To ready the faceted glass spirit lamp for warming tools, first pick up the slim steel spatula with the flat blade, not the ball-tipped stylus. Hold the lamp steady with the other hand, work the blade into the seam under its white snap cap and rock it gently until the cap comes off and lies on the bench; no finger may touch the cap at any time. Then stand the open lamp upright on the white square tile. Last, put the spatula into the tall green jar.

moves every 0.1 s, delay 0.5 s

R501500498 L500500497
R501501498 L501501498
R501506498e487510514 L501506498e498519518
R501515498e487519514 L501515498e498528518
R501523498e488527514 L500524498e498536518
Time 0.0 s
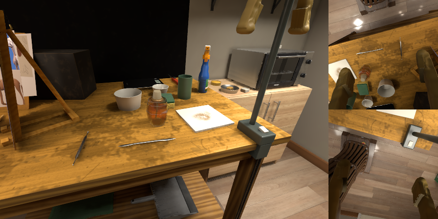C527 R549503321500600500596500529100e608427271 L474489305500600500404500471100e451410233

R501530498e487530515 L500530498e498539519
R501530498e487530515 L500531498e499539519
R501529498e488530514 L500528498e499538519
R501527498e488529514 L501527498e498538518
R501525498e488529513 L501525498e498537518
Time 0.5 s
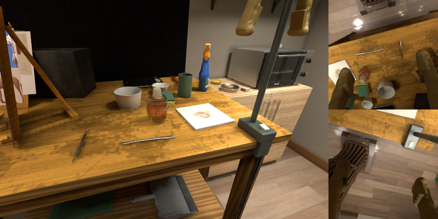C526 R548498325500600500596500528100e606421274 L473484309500600500404500472100e450403237

R501524498e488528513 L501525498e498537517
R501523498e488528513 L500524498e498537517
R501524498e489529513 L500524498e498537517
R501524498e489529513 L500524498e498537517
R501521498e489528512 L500521498e498536516
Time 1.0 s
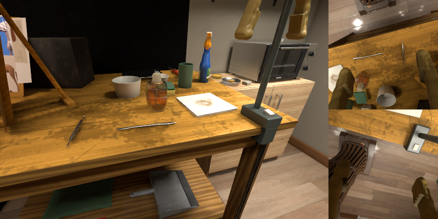C526 R546506325500600500596500528100e604427275 L471492309500600500404500472100e448410237

R501515498e489524511 L500515498e498532515
Le498524515
hold
hold
hold
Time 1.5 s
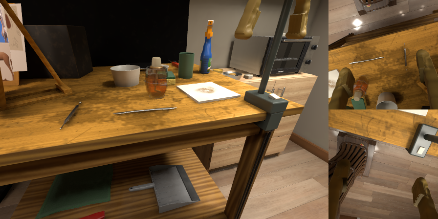C526 R545504323500600500596500528100e603425273 L470490308500600500404500472100e447408236

R496502499500504500482 L500500498501499496500
R490503500500509500464 L498500498501497491500
R479505502500517500500 L495500498502494484500
R470507504500523500468 L492500497502491478500
R464510505500528500500 L491501498503488474500
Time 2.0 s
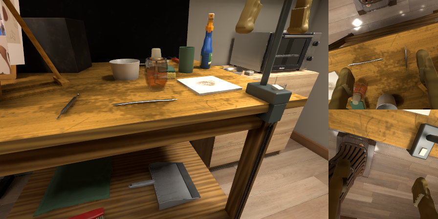C527 R546501323500600500596500528100e604425272 L471486307500600500404500472100e448408234

R462512505500531500473 L491501498502485472500
R461513505501532500500e446501526 L492503499502483472500
R461514505501532500487 L492504500500481473500
R460515505501532501500 L493506501499479475500
R460516505500532501500 L493507501497477477500
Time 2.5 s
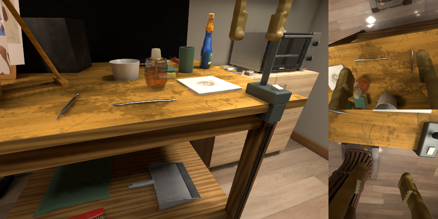C527 R539503324500600500600500508046e597422275 L469487307519598502408518465100e439407233

R460517505500532501500 L493509502496476478500
R461518505500532501500 L494509502495475479500
R461520505501532500500e447521521 L494511503494475479500
R460520506501532500500 L495511503493475480500
R460521506501532500500 L495512504492475480500
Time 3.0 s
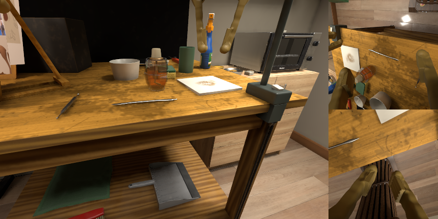C527 R522509327500600500593500462022e578419280 L466489307553584514435551444100e416412229

R460522506501532501500 L495512504492475480500
R461523505501531501500 L496512504492476479500
R464522504501530501500 L496512504492477479500
R471518503500524501500 L497513505491477479500
R479513502500517501500 L497513505491477478500
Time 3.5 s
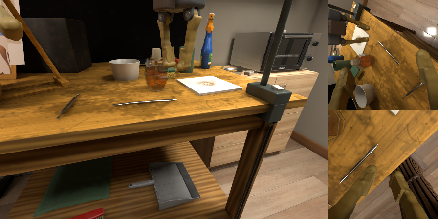C527 R505518330501600500565499424022e557421284 L463494309568566530477559422100e401420227

R489507500500510500500 L498513505491478477500
R495503499 L497513504491478477500
L497514504491479476500
L497514504491480476500
L498514504492481476500
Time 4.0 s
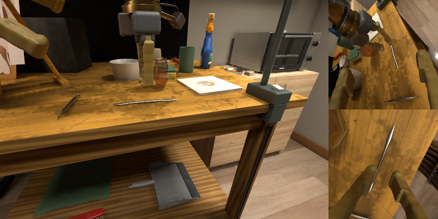C527 R489527333500600500528500404022e538428286 L461499312573550548523548415100e388433226

L497514504492482477500
L497511503494485480500
L498508502496488485500
L500504500498493491500
L501502499
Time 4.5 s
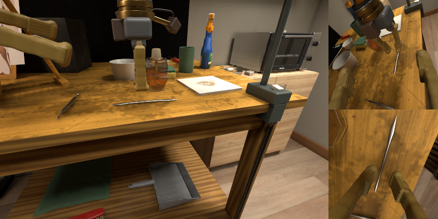C527 R487528333500600500521500402022e534430287 L460505315569533565561522424100e374461224

hold
R501499498
hold
hold
hold
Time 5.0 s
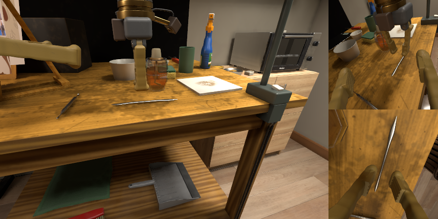C527 R487528333500600500522500402022e535430287 L459509316562523575577501436100e372488219

hold
R501498497 L503500497
L503500496
hold
R501499497
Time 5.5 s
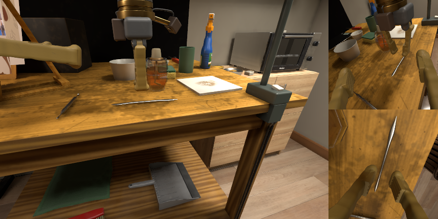C527 R487528333500600500522500402022e535430287 L459509317562522575577500436100e372489219

hold
hold
hold
R504508499501499501496
R507517499e500523517
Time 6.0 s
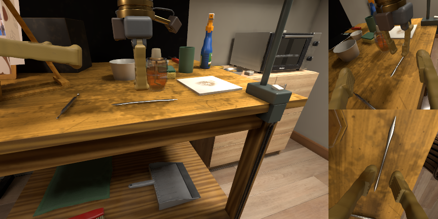C527 R487528333500600500522500402022e535430286 L459509316562522575577500436100e372489219

R508523499500499500500
R506521499500499500500
R503514498
hold
hold
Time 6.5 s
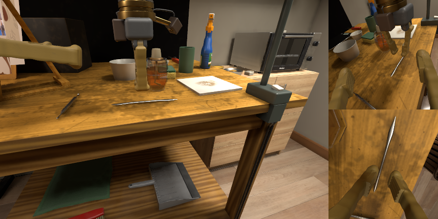C527 R488529333500600500522500402018e535430286 L459509316562522575577500436100e372489219

hold
hold
R500501498
R500503498
R501505498
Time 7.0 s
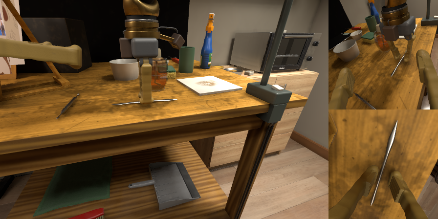C527 R489536333500600500523500403018e535433289 L459509316562522575577500436100e372489219

R501505498
R501504498
R500504498
R500505498
R501499498
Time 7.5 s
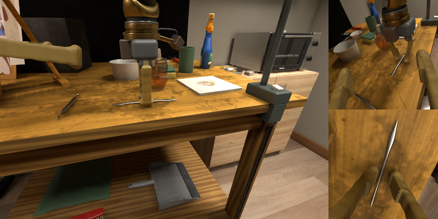C527 R489537333500600500523500403018e535434289 L459509316562522575577500436100e372489219

L501500499
hold
L501499498
hold
hold
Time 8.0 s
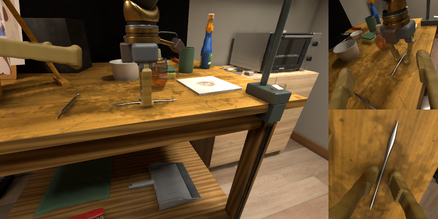C527 R489538333500600500523500403018e534435290 L459509316562522575577500436100e372489219

R499499498500500500491
R499499498500500500482
R499500498
R500500497500499500500
R501502496500495500500
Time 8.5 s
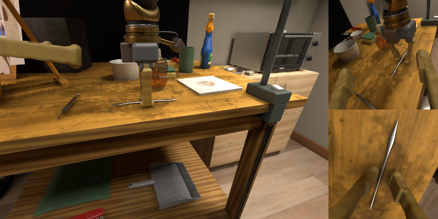C527 R490538333500600500523500403018e535434290 L459509316562522575577500436100e372489219

R501501494500489500500
R502501491500480500500
R503501488500472500500
R504501487500467500500
R504501486500465500500
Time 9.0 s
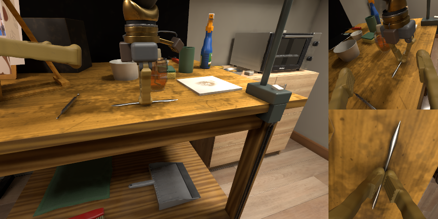C527 R489538333500600500524500403000e534434290 L459509316562522575577500436100e372489219

R505501486500465500500e510515514
R505501486500465500500e510516514
R505501486500465499500e510516514
R504501486500465499500
R504501486500465499500
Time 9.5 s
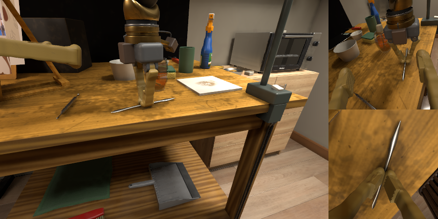C527 R490538330500600500555500416000e537433290 L459509316562522575577500436100e372489219

R504501486500464500500
R505501486500464500500
R505501486500464500500
R504501486500465500500e509517513
R504501486499466500500e509518513
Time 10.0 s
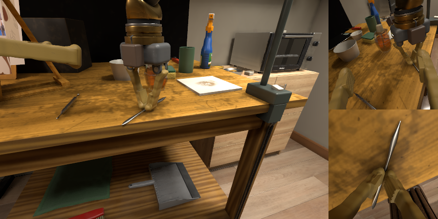C527 R491538325500600500589500453000e542433291 L459509316562522575577500436100e372489219

R504501488499471500500e507518513
R503501490500478500500e504517511
R502501493500487500500
R501501495500493500511
R501500497
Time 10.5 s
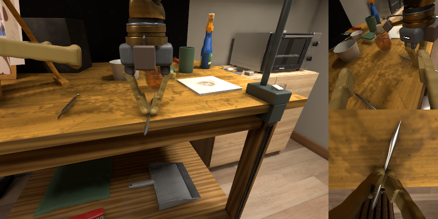C527 R493538320500600501600500503000e547433293 L459509316562522575577500436100e372489219

R501499498
hold
R501498499
hold
hold
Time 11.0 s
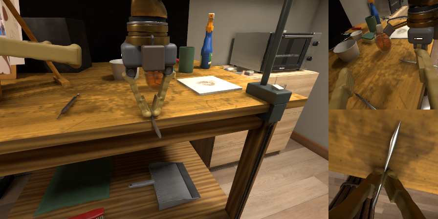C527 R493538317500600500596500528007e550434294 L459509316562522575577500436100e372489219

hold
hold
hold
R502498492500500500503
R504497486500500500505
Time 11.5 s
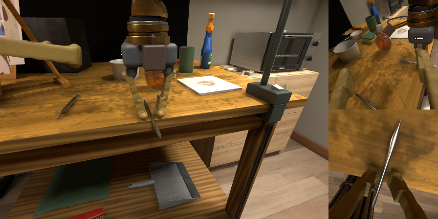C527 R494538318500600500596500528017e550434294 L459509316562522575577500436100e372489219

R506496480
R507497477
R505500481
R503504487
R502506493
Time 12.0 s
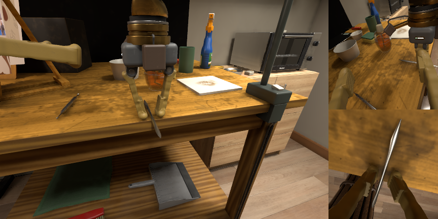C527 R494538317500600500596500528022e550434294 L459509316562522575577500436100e372489219

R501507497
hold
hold
hold
hold
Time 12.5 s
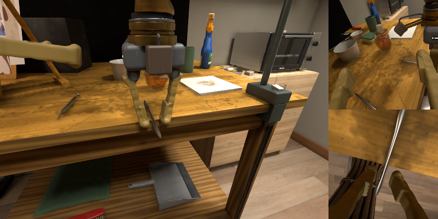C527 R496538310500600500596500528022e550430291 L459509316562522575577500436100e372489219

R500499498501500500478
hold
hold
hold
hold
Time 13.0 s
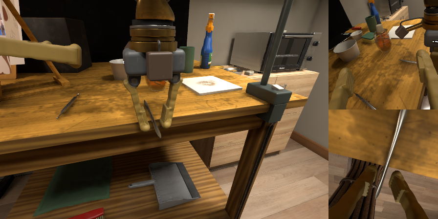C527 R496539310500600500596500528022e549430291 L459509316562522575577500436100e372489219

hold
hold
hold
R501496498
R501492498 L502501499
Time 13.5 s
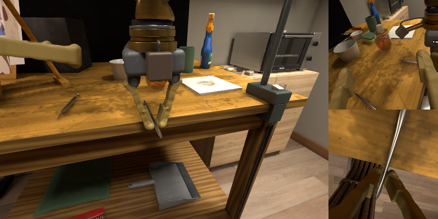C527 R496539310500600500596500528005e549430291 L459509316562522575577500436100e372489219

R501483497 L506503503
R502476495e510501503 L511506509
R505467490e515496499 L519511520
R508463484499500499500 L526516529
R512461478498500499500 L532519535
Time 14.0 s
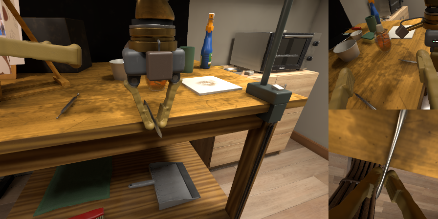C527 R496539310500600500596500528004e549430291 L459509316562522575577500436100e372489219

R514462473497499499500 L534520538
R516466469496499499500 L535521539
R515470469495499499500 L535521539
R513477473496499498500 L535521538
R509483480497499499500e509504505 L533519536
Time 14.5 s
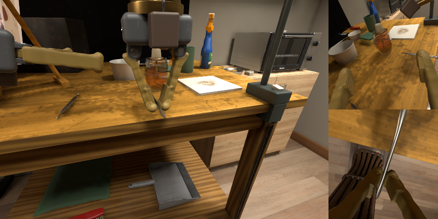C527 R498527306500600500596500528004e555425288 L465513324563523575577500436100e375493227

R506491488498499499500e504507509 L527516529
R503496494 L520512521
L512507511
hold
R500499498
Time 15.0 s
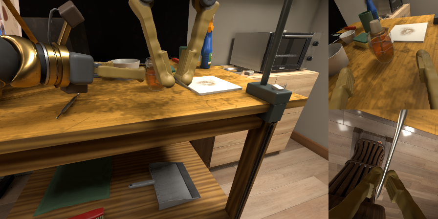C527 R504514295502600495596500530004e564417280 L480522341563522575577500436100e389501244

hold
hold
L505501503
L510502509
L517503518
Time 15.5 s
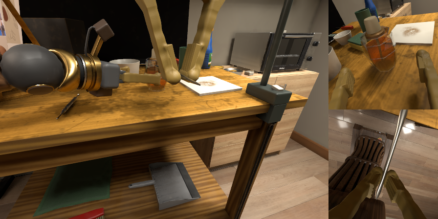C527 R505513293502600493595500530004e567416280 L486526349562522575577500436100e399505252

L521504524
L522504525
L521504522
L516502516
L512501509
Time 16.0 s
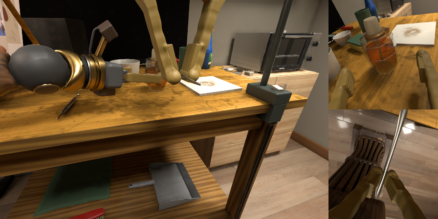C527 R505513293502600494595500530004e567416280 L488527351562522575577500436100e401505253

L507501504
hold
hold
hold
L501500496500500500460
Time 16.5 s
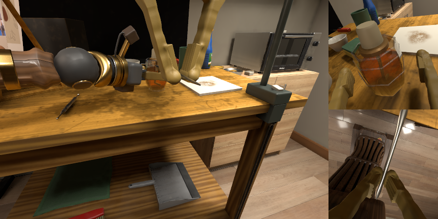C527 R505513293502600494595500530004e567416280 L496528362562522575577500436100e412503261

L501500496500500500460
L501500496500500500460
hold
hold
hold
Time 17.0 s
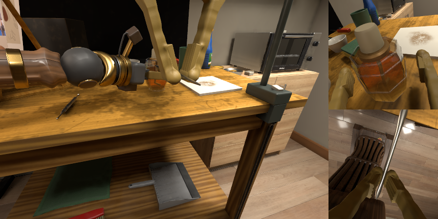C527 R505513293502600493595500530004e567416280 L497528363562522575577500436100e414503262

hold
hold
L501498495
L501495490
L501494480500498500500
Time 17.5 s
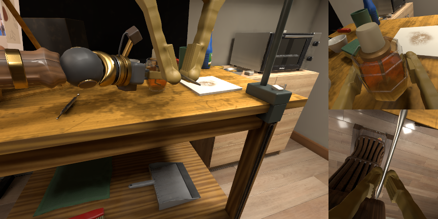C527 R505513293502600493595500530004e567416280 L496528363562522575577501436069e414503262

L501494468500496500500
L501496457500494500500
L500497451500493500500
R500499500 L500499448500493500500
R500500502 L499500450500493500500
R499500505 L500502458501494500500
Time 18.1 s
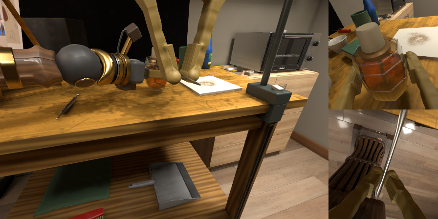C527 R505513293502600493595500530004e567416280 L496527359561523576578501437069e412504261

R499501508 L500504468
R499501508 L501505480500498500500
R499501507 L501505489
hold
R500500501
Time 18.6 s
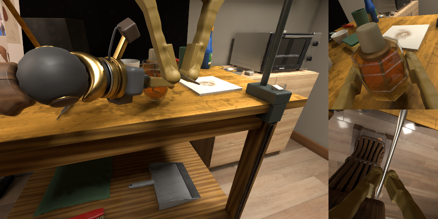C527 R505513294502600493595500530004e567417280 L496526340553523581584500445069e406517250

hold
R500499499
hold
hold
R500497501498501500500
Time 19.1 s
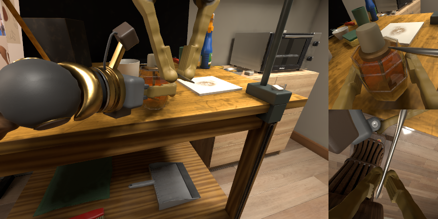C527 R504514297502600493595500530004e566418281 L496528333551522583585501448069e405523245

R500496503496500499500
R500497505494500499500
R500499504495500498500
R500500503
R499500502
R500500501
R500501501501500501500
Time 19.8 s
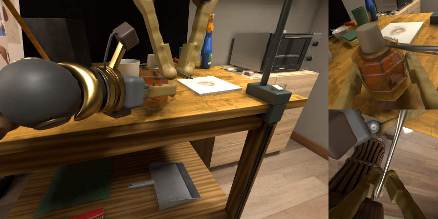C527 R504513298503600491595500530004e566419282 L496528333551522583585501447069e405523245

R500504500505500502500
R500508499509500503500
R500511499511500503500
R500511499511500503500
hold
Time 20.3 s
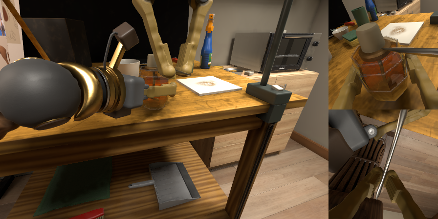C527 R504514300504599487595500530004e566421284 L496528333551522583585501447069e405523245

R501503498
Re498511511
hold
hold
R500500498500500500500
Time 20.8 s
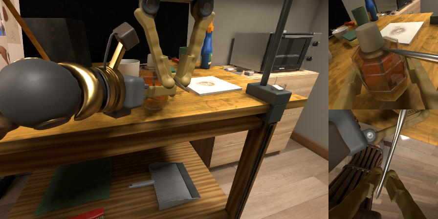C527 R504517301500600500595500530004e564418281 L496528333551522583585501447069e405523245

hold
hold
hold
R500499499
hold
hold
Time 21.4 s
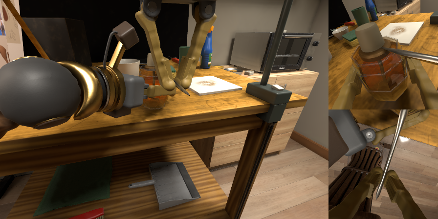C527 R504518301500600501595500530004e564417281 L496528333551522583585501447069e405523245

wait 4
R501499499499500500500
R501498499498500500500
R500497498497500499500
R500497498497500499500
R500497498497500499500
R501497498497500499500
R501497498497500499500
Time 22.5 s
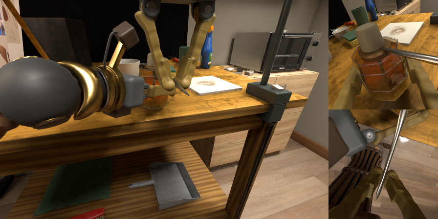C527 R504518301500600501595500530004e564417281 L496528333551522583585501447069e405523245

R500497498497500499500
R500498498497500499500
R500498498
hold
R500499499
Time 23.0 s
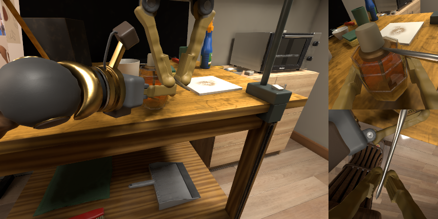C527 R504517301501600498595500530004e565418282 L496528333551522583585501447069e405523245

hold
hold
hold
hold
hold
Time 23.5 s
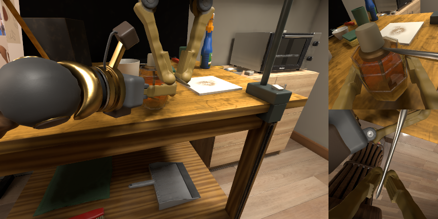C527 R504516300502600494595500530004e565419283 L496528333551522583585501447069e405523245

R501500499
R501501499501500500500
hold
R500501499502501501500
hold
R500501498
R500501499501500500500
R501501498502500500500
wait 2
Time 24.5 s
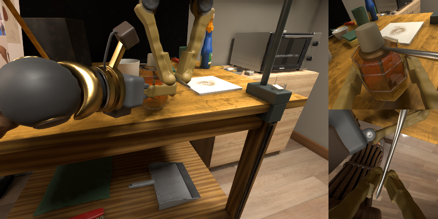C527 R504516301502600495595500530004e565419282 L496528333551522583585501447069e405523245

R500500499
hold
hold
hold
hold
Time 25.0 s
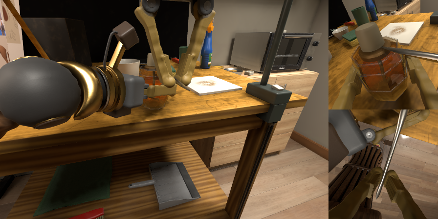C527 R504517301501600498596500530004e565418282 L496528333551522583585501447069e405523245

R500500499501500501500
R500501499
R500501499502500501500
hold
R500501498
R500501498501500500500
hold
R500500499501500500500
R500500499
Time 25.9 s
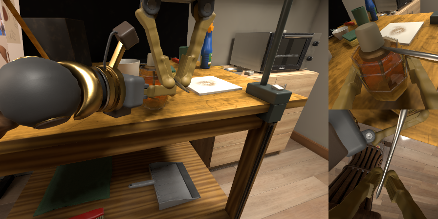C527 R504517301500600499596500530004e564417281 L496528333551522583585501447069e405523245

hold
hold
hold
hold
hold
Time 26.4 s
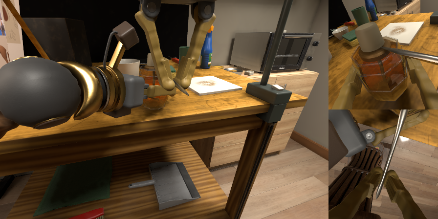C527 R504518301500600501596500530004e564417281 L496528333551522583585501447069e405523245

R500499499
hold
R500498499
R500494500
R500490500501500501500e502508509
R500490500e502508509 L501500498500500500500
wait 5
